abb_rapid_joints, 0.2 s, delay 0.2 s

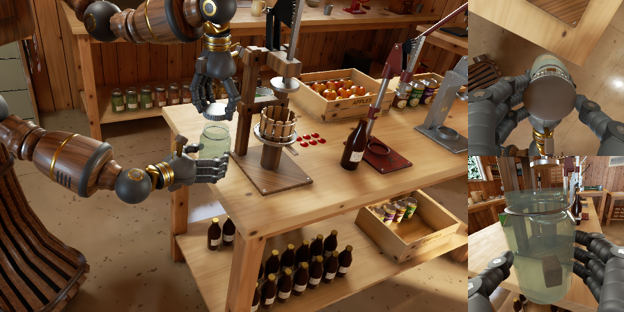R joints 35 -8 41 86 -58 -14, 717 61 159, 42 90 -9, 91 -42 0, 71, tips 0 -49 145, 23 40 146, 0 40 147, -23 39 146. L joints 59 -16 53 -10 -111 166, 710 78 287, 4 1 -100, 92 -40 3, 61, tips 0 44 145, 23 -27 147, 0 -34 147, -23 -26 147. Torso joints 915. Camera 963 -673 694, -20 80 -56, 94 31 10
T_ROB_R: MoveAbsJ [34.6,-7.9,40.9,85.9,-58.4,-13.6], vmax, fine, tool0;
T_ROB_R: g_MoveTo 71.3;
T_ROB_R: Set_thumb [0.0,-49.4,144.7];
T_ROB_R: Set_index [23.0,40.1,146.4];
T_ROB_R: Set_middle [0.0,39.5,146.5];
T_ROB_R: Set_ring [-23.0,38.9,146.4];
T_ROB_L: MoveAbsJ [58.7,-16.0,53.4,-10.2,-110.7,166.1], vmax, fine, tool0;
T_ROB_L: g_MoveTo 60.5;
T_ROB_L: Set_thumb [0.0,44.1,144.8];
T_ROB_L: Set_index [23.0,-27.3,146.8];
T_ROB_L: Set_middle [0.0,-34.1,146.8];
T_ROB_L: Set_ring [-23.0,-26.0,146.6];
Set_torso [915.5];

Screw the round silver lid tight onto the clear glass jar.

T_ROB_R: MoveAbsJ [34.5,-7.8,41.3,85.9,-58.5,-13.4], vmax, fine, tool0;
T_ROB_R: g_MoveTo 56.7;
T_ROB_R: Set_thumb [0.0,-18.4,140.7];
T_ROB_R: Set_index [23.0,23.1,144.2];
T_ROB_R: Set_middle [0.0,22.5,144.4];
T_ROB_R: Set_ring [-23.0,20.4,143.4];
T_ROB_L: MoveAbsJ [60.2,-16.0,47.3,-9.0,-108.1,167.0], vmax, fine, tool0;
T_ROB_L: g_MoveTo 45.9;
T_ROB_L: Set_thumb [0.0,14.4,138.9];
T_ROB_L: Set_index [23.0,-12.5,143.3];
T_ROB_L: Set_middle [0.0,-15.1,142.8];
T_ROB_L: Set_ring [-23.0,-10.4,142.5];
